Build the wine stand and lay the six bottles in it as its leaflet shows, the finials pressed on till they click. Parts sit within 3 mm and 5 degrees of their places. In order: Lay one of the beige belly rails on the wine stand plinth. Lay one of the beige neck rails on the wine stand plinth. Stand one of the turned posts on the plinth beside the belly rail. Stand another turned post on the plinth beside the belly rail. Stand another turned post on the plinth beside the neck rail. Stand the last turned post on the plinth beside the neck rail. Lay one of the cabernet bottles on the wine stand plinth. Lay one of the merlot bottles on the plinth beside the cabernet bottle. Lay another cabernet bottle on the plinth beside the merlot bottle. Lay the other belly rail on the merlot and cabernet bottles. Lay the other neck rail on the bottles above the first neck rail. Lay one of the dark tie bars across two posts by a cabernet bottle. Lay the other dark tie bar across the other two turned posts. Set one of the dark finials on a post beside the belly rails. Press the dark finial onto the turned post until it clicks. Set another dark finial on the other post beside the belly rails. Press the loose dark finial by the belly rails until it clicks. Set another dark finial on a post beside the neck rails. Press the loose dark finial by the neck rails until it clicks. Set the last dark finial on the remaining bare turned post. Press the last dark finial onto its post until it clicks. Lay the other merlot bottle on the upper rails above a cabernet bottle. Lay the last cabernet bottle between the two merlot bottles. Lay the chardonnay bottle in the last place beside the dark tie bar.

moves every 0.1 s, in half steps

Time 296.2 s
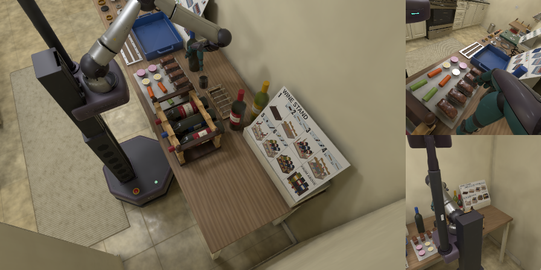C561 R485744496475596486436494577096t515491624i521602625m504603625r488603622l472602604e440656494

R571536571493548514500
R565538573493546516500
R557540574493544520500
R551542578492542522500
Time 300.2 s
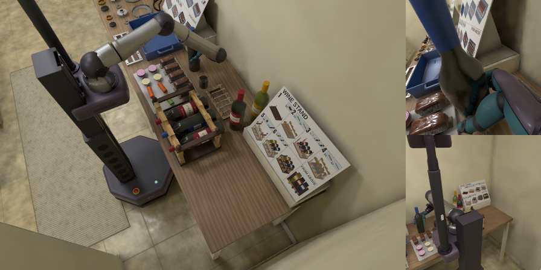C561 R480782548424564512515500599083t515498624i521596626m504596625r488598622l472600605e451693502

Rt500505500i500497500m500495500r500496500
Rt500505500i500497500m500495500r499496500l500503498
Rt500505500i500497500m500495500r499496500
Rt500505500i500497500m500495500r500496500l500504498
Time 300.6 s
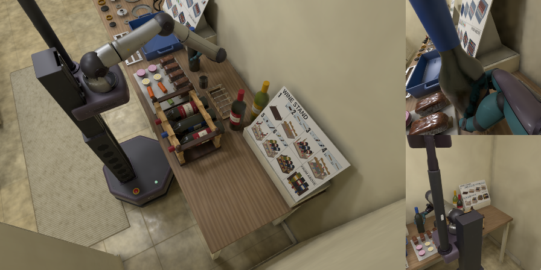C561 R480782548424564512515500599071t515504624i521592626m504589625r487592622l472602603e451693502

Rt500505500i500497500m500495500r500495500
Rt500504500i500497500m499500500r500495500
Rt500499500i500497500m500501500r500495500
Ri501497500r500495500
Ri501496500r500501500
Rr500501500
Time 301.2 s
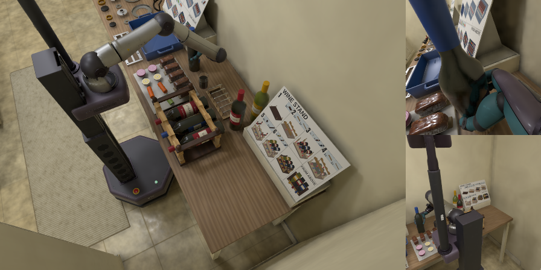C561 R480782548424564512515500599067t515505624i521586626m504589626r487587622l472604602e451693502

Ri500501500
Rt500516500i499493500m500496500r500498500
Rt502532496i499484499m500491499r500496500l500499501
Rt503543490i499477497m500487498r501494500l500498501
Rr501494500
Rt503542489i499475496m500486498r501493500
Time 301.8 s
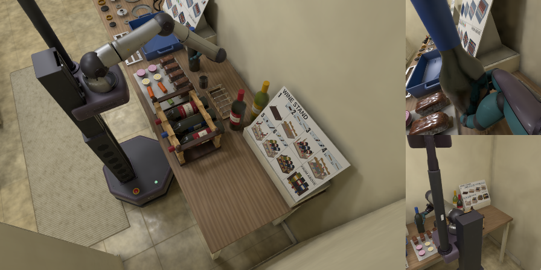C561 R479782548424564512515500599061t516510625i521585626m504588625r488587622l472602603e451693502

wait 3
R500482500
R500462498
R500430496500498498500
R501400490500498496500
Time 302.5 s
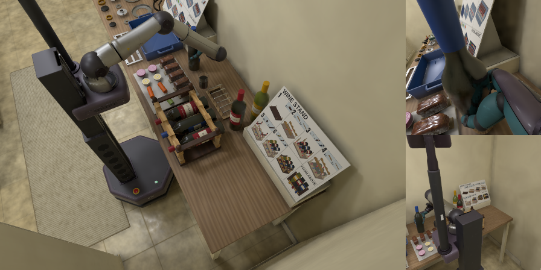C561 R480778548424565511515500599061t513510624i520585626m503588626r487587622l472602603e450690502

R504372476503494488500
R507364460503490482500
R510368443506484472500
R511384427507480464500
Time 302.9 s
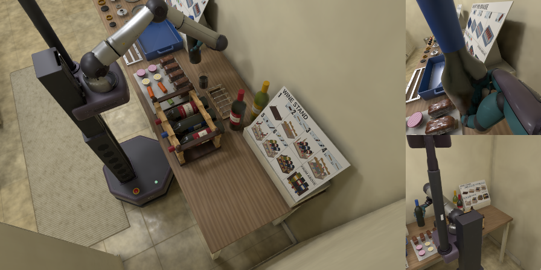C561 R481759543430571509510497599061t513510624i520585626m503588626r487587622l472602603e446673501

R512404411507480460500
R511422401507478458500
R512438389505478456500
R510450380505480456500t505542489r500494499
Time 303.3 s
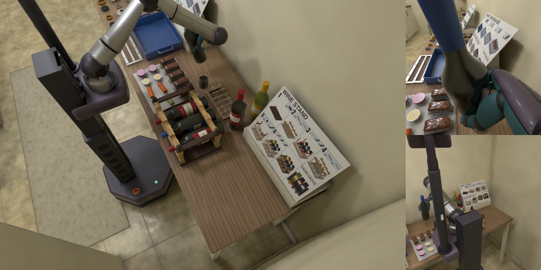C561 R483746528448585505497492600061t514510625i520585626m503588626r487587622l472602603e440658497

R511460372503480454500
R509466368503480454500
R507470364503480454500
R508474362501482456500
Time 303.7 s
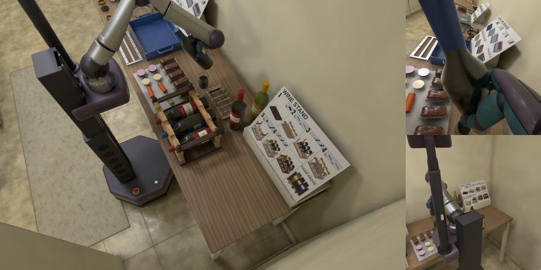C561 R486742507471596503484493598061t515510625i520585626m503588626r487587622l472602603e435648491

R506478358501482456500
R506482356501482456500r501493500
R506486356501482454500
R504488356501484454500
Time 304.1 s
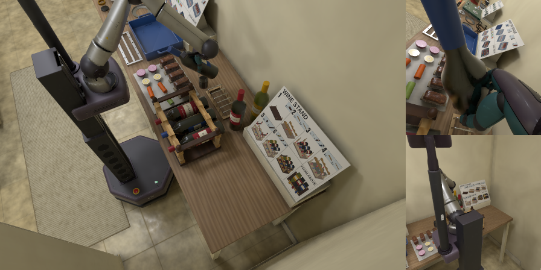C561 R488740483496600502473497596061t517510625i520585626m503587626r487586622l472602603e433641483

R504490356501484454500
R502494356501484454500t500542489
R502498356501484454500
R500504358501484454500
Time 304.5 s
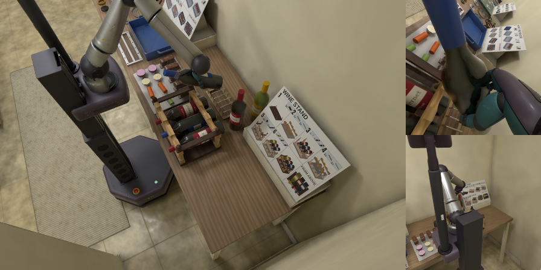C561 R490740460522597504465504593061t517510625i521585626m504587626r487586622l472602603e433637474

R500510358501484454500
R498516360501484454500
R496524359501486454500t498542489
R494534363501486454500
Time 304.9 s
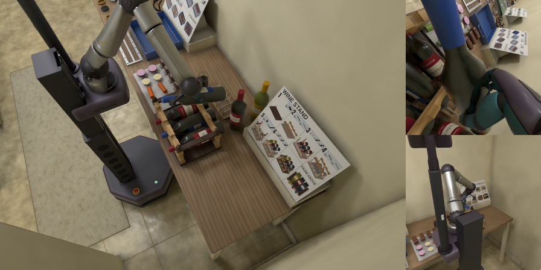C561 R492743437546588508459513590061t518510625i521585626m504587626r487586622l472602603e438638461

R491544369501486454500
R492552379501488458500
R492554413500492468500
R494550449t497542489i500475497m501486498
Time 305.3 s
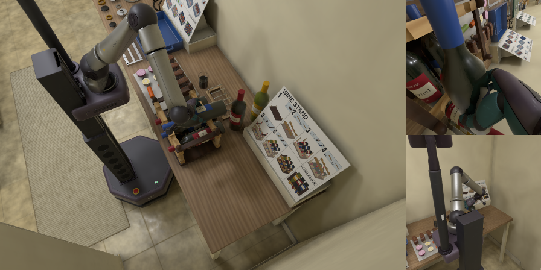C561 R492752417565575513457522588061t518510625i521585626m504587626r487586622l472602603e445645446

R495532482
R494514496500498496500
hold
R494494500t496542488i499475496
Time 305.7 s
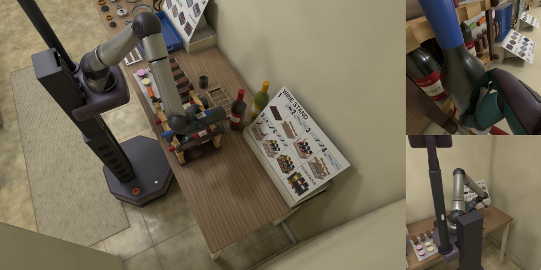C561 R492757414568572514457524587061t517510625i522585626m505588626r488586622l472602603e448649442

hold
hold
hold
hold
R494492504
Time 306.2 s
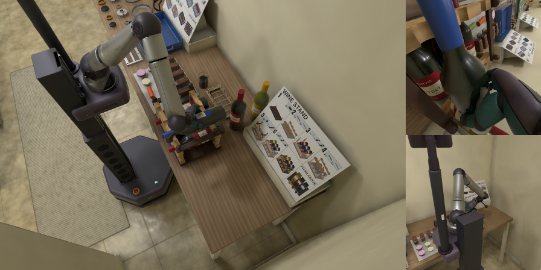C561 R492757414568572514457524587061t516510624i522585626m505588626r488587622l472602603e448649442

hold
hold
hold
hold
R496506502
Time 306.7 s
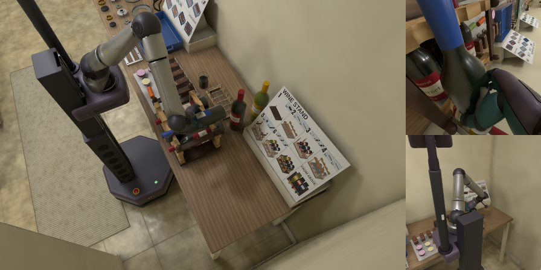C561 R492757415568572514457524587061t516510624i522585626m505588626r488587622l472602603e448649442

R496520500498500500500
R494532500
R494536500
R494532500
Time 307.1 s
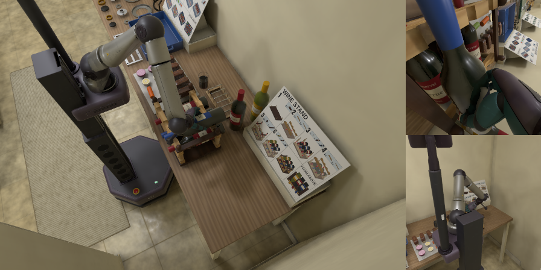C561 R492763414568572513457524587061t516510624i522585626m505588626r488587622l472602603e450652441

R494528500
R496520500
R496516502
hold
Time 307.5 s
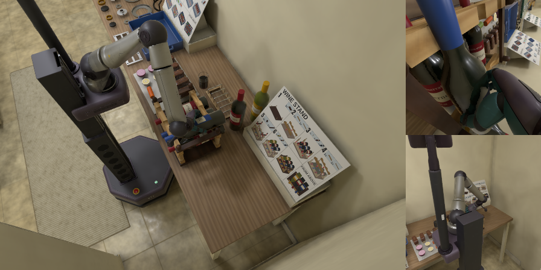C561 R492768414568572513457524587061t516510624i522585626m505588626r488587622l472602603e452655440

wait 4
R496500500t498522497i499488499m500493499r500497500
Rt501500500i500500501m500499500r500499500
Rt500498500i500502500m500502500r500502500
Rt500496500i500504500m500504500r500504500
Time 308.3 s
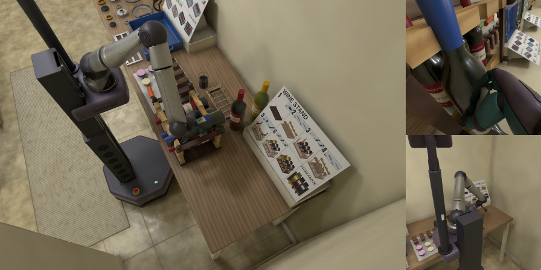C561 R492768414568572514457524587065t516507624i522587626m505589626r488588622l472602603e453656440

Rt500488499i500510499m500510500r500511500
Rt500490500m500508500r500507500l500501499
Rt500496500i499502500m499501500r500501500l500502499
Rt499502500i499497500m499495499r500496500l500501500
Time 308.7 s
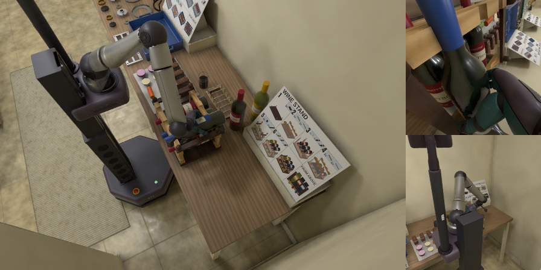C561 R492768414568572513457524587084t516497624i522596625m505597626r488596622l472604602e453656440

Rt499503500
Rl500497502
Rt500501500l500495502
R498498502l500494503
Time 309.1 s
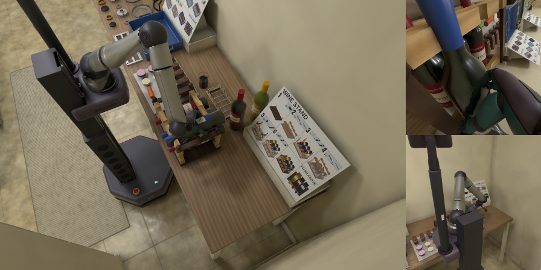C561 R492768414568572513457524587077t515500624i521592625m504593625r488593622l472601604e453656440

Rl500495503
hold
Rl501497501
hold
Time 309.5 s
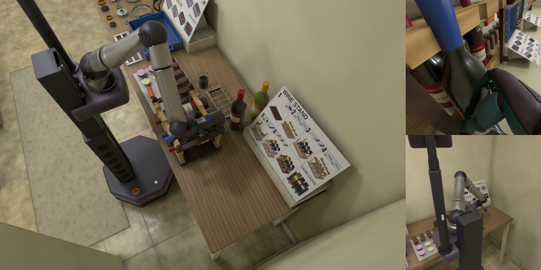C561 R492768415568572513457524587076t515501624i521592625m504593625r488593622l472594608e453656440

R498496500
R498480500
R498458500l499503499
R496436500
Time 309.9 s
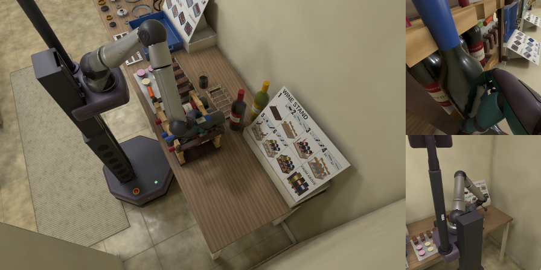C561 R492765414568572513457524587076t515501624i521592625m504593625r488593622l473591608e452654441

R498420504498498500500
R503414510488494499500
R509414521478490500500
R514432531468484502500
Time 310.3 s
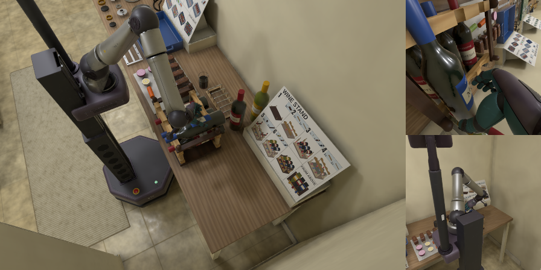C561 R493752416567573511454529584076t515501624i521593625m504593625r488593622l472593608e445645447

R517450537462480501500
R519470539458478501500
R519480539456478501500
R521488540456478501500
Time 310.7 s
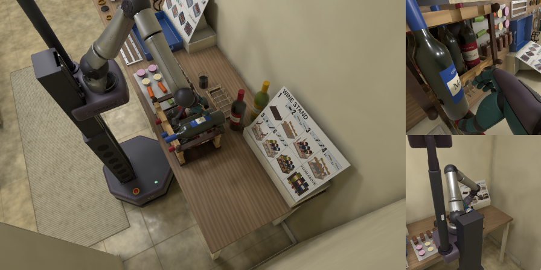C561 R496746422566575502445546569076t515501624i521592625m504593625r488593622l472593608e439639460

R523492542454478503500
R525496544454478503500
R529498548454478503500
R533502550456478503500
